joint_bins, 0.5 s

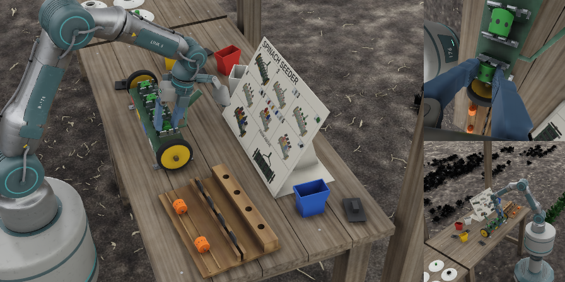R joints 9 27 102 4 69 101, 491 -59 105, -29 12 -95, 88 -36 -31, 30. Torso joints 115. Base. Camera -284 -1196 1196, 48 59 -64, 75 -66 -5

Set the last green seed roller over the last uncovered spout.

128 128 128 128 128 128 118 128 128 128 128
